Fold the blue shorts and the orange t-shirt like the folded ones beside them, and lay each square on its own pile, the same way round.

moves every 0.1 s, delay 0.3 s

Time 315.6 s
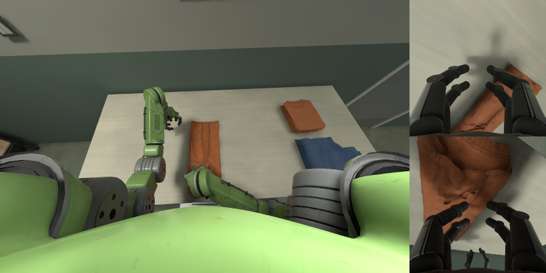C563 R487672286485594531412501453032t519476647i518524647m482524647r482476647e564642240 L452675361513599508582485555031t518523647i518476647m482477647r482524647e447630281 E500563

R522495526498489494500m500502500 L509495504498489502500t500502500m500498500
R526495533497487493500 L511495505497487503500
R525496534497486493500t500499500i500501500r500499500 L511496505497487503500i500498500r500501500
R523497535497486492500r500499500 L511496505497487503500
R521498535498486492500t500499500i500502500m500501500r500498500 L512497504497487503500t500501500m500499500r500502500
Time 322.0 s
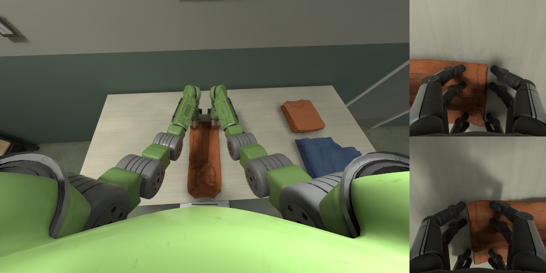C563 R516692372500600495500495400029t519477645i518521645m482523645r482478645e534622300 L482691372500600495500505600037t518526646i518474646m482474645r482525646e463622300 E500563

R500501495t500518491i500479490m500469483r500530484 L500500496t500479490i500526485r500469482
R500502495t500519490i500477487m500467481r500531482 L500501495t500479489i500527484m500531482
R500503494t500521488i500475485m500466479r500533480 L500501495t500478488i500528483m500532481r500468480
R500504494t500522488i500475484 L500502496t500477488i500529482m500533480r500467479
R500504494m500465478r500534479 L499502496
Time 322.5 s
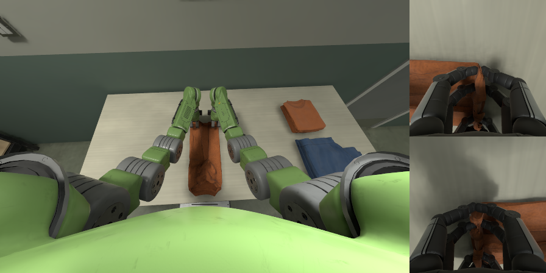C563 R516692370500600495500495400000t519492642i518502639m482510642r482491641e534623298 L482692370500600495500505600001t518511642i518494640m482491641r482509641e463623298 E500563

R501503494t500523487i500474483 L499502495t500476487i500530481m500533479r500466478
Rm500465478r500535478 L500503496i500531480m500533478r500465477
R501504496t500523486i500473482 L500503497t500476486m500534478
Rm500464477r500536478
Rt500524485
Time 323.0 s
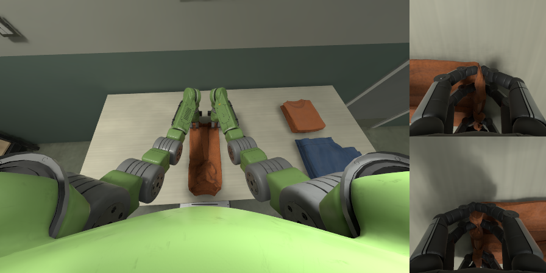C563 R516692369499600495500495400000t519493643i518502640m482510642r482491642e535625297 L482692369500600495500505600000t518510643i518494641m482492642r482509642e462624297 E500563

Rr500536477
Ri500472481 Lt500475486r500464477
Rm500463476
hold
R500500495500500499500 L500499496500500500500t500475485i500532479m500534477r500464476
R500493493502500499500 L500492494502500500500
R500486491503500499500m500463475r500537476 L500485493503500500500r500464476
R500481491503499499500 L500480493503500500500m500535476
R500480491502500499500r500537475 L500479492502500500500
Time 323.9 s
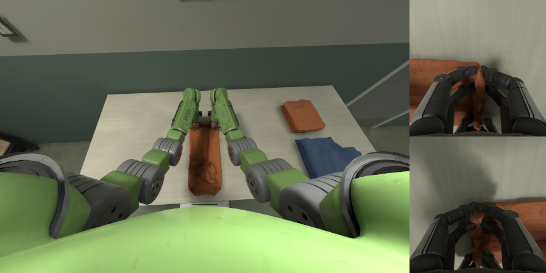C563 R516691368500600496500496400000t519493643i518502640m482510644r482491643e535626295 L482691367500600496500504600000t518510644i518493642m482492643r482509643e462625295 E500563

R500480491m500462474 L500481492
R500481492t499525485 L500482492r500464475
R500482492 L500482491
R500487493 L500486492
R500493496t500525484i500471480
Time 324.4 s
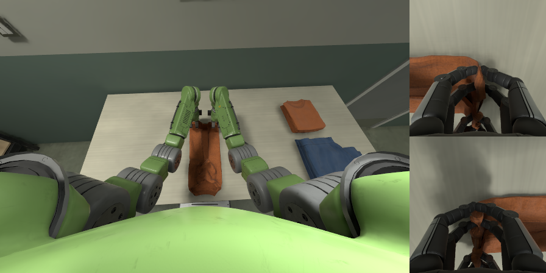C563 R516681364501600500500500400000t519493643i518502640m482510644r482492643e535628290 L482681364500600500500500600000t518510644i518494642m482492643r482509643e461627290 E500563

L501498498
hold
hold
hold
R500490493501499500500 L499491493502500500500
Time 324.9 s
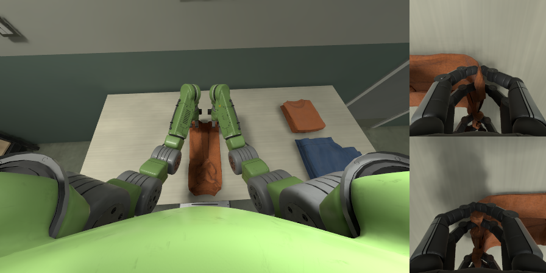C563 R516678362501600499500499400000t518493644i518502640m482510644r482492643e535628289 L482677362500600499500501600000t518510644i518494642m482492643r482509643e461627289 E500563

R499481487503499500500 L498482487503500500500
R499478484503500500500 L499479484503500500500
R499481482503500501500 L499481483503500500500
R500484482503500501500 L499484482503500501500
R500487482502500500500m500461473r500537474 L500487482502500501500
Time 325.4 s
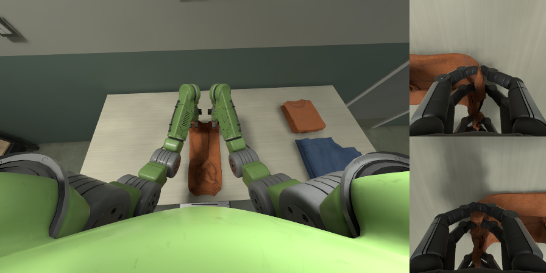C563 R516673359501600502500502400000t518493644i518502640m482510644r482492643e536629286 L482673359500600502500498600000t518510644i518494642m482492643r482509643e461628286 E500563

R500488481502500500500 L501488480502501500500
R500489479502500500500 L501489479502500500500
R500490477502500500500 L500490477502500500500
R500492477502500500500 L500492477502500500500
R500495485 L500495485
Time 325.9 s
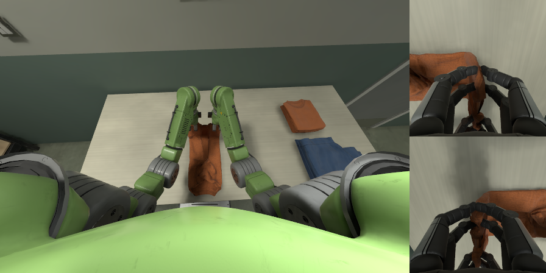C563 R515665349500600508500508400000t518493644i518502640m482510644r482491643e538631275 L482665349500600508500492600000t518510644i518494642m482492643r482509643e459630275 E500563

L500498494
L499501500500500500500
hold
L500500500
hold
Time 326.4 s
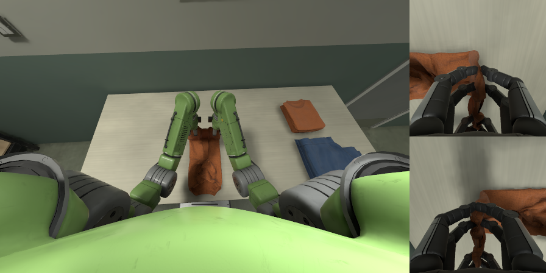C563 R515662343500600510500510400000t518493644i518502640m482510644r482491643e539631271 L482663343500599510500490599000t518510644i518494642m482492643r482509643e457631271 E500563

hold
B496500500
B485500500
B470500500
B457501500
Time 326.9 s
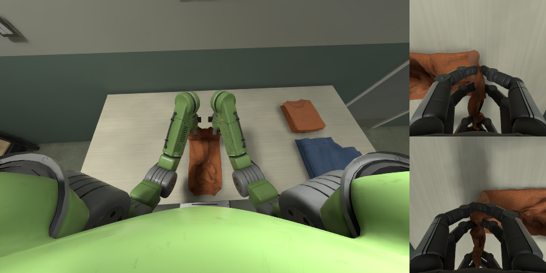C563 R515663343500600509500509400000t518493644i518502640m482510644r482491643e539631270 L482663343500599510500490599000t518510644i518494642m482492643r482509643e457631270 E500563

B447501500
B440501500
R500499498501500499500 B438500500
B441500500
B447500500
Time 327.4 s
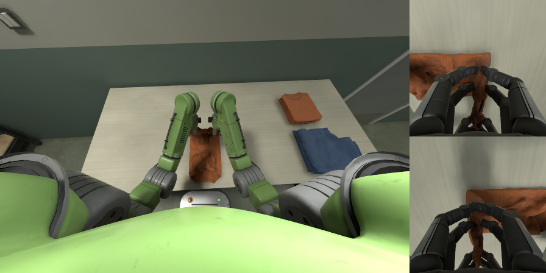C563 R515662342500600509500509400000t518493644i518502640m482510644r482491643e539631272 L482663342500599510500490599000t518510644i518494642m482492643r482509643e457631272 E500563

B457501500
B470501500
B484500500
hold
hold
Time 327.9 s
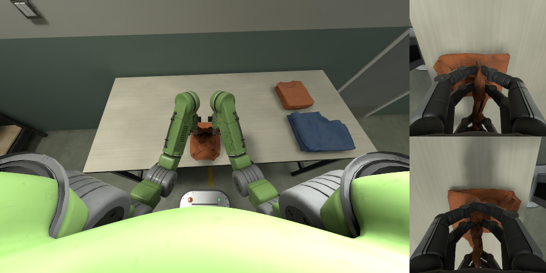C563 R515662344500599510500510401000t518493644i518502640m482510644r482491643e538632273 L482662344500599511500489599000t518510644i518494642m482492643r482509643e457631273 E500563

hold
hold
R500498496
hold
hold
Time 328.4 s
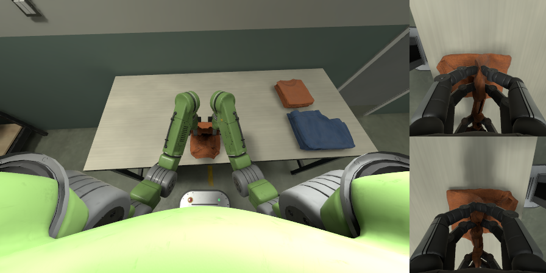C563 R515663343500600509500509400000t518493644i518502640m482510644r482491643e538631269 L482663343500600510500490600000t518510644i518494642m482492643r482509643e457631269 E500563

hold
hold
hold
hold
hold
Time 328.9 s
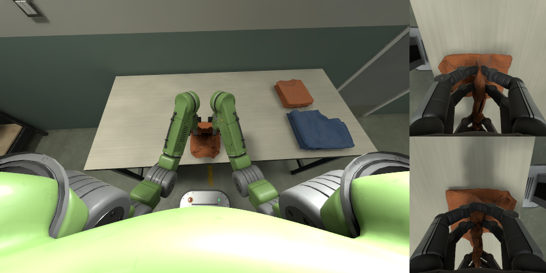C563 R515663343500600510500510400000t518493644i518502640m482510644r482491643e539631271 L482663343500599510500490599000t518510644i518494642m482492643r482509643e458631271 E500563

hold
hold
R501506493503500500500 L501506492503500500500
R502513488506500500500 L502513485506500500500
R502517484508500500500r500538474 L502516481507500500500
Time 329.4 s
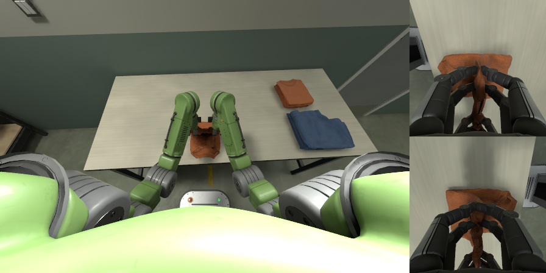C563 R515662343500600510500510400000t518493644i518502640m482510644r482491643e539631270 L482663343500599510500490599000t518510644i518494642m482492643r482509643e457631270 E500563

R502517485508500500500 L502516482508500500500
R502517486508500500500 L501517485508500500500
R501518488508500500500 L501518487508501500500
R500520489508500500500 L500519488508501500500t500474485
R500520489509500500500 L500520488509500500500
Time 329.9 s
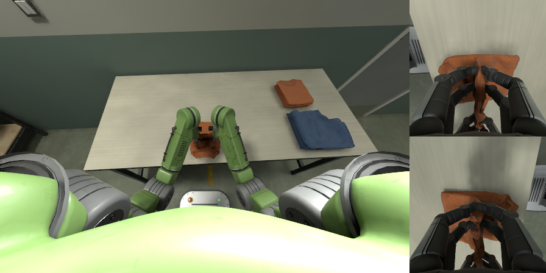C563 R516671337501597523500523403000t518493644i518502640m482510644r482491644e543639257 L483671336500597523500477597000t518510644i518494642m482492643r482509643e453638257 E500563

R500521489509500501500 L500521489509500500500r500463475
R500520490509500501500 L500520490509500499500t500474484i500533478
R500512494 L500512494
R500504497502500500500 Lm500536476r500463474
L500500500501500500500
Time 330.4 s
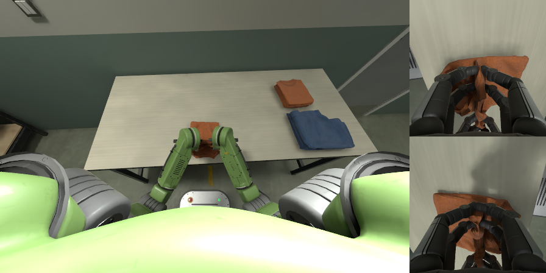C563 R516681333500593536500536407000t518493644i518502640m482509644r482491644e548642245 L483681331500593536501464593000t518510644i518494642m482492643r482509644e448641245 E500563

hold
L500499500
hold
Lm500536475
hold
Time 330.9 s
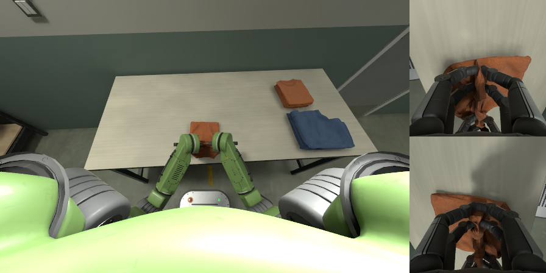C563 R516683332500592539500539408000t518493644i518502640m482509644r482491644e550642240 L483683330500592539500461592000t518510644i518494642m482492643r482509644e445642240 E500563

hold
hold
R500500498496500500500 L500500496495500500500
R500500496491500500500 L500501493491500500500
R501501495489500500500 L500501492489500500500
R501501495489500500500 L500501492489500500500
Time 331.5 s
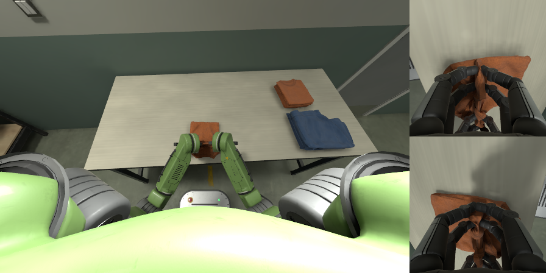C563 R516683332500592538500538408000t518493644i518502640m482509644r482491644e550642241 L483683330500592538500462592000t518510644i518494642m482492643r482509644e446642242 E500563

R500502494489500500500 L500501492489500500500
R500501495489500500500r500539472 L500501492489500500500
R500500496493500500500 L500500494493500500500
L500500497
hold
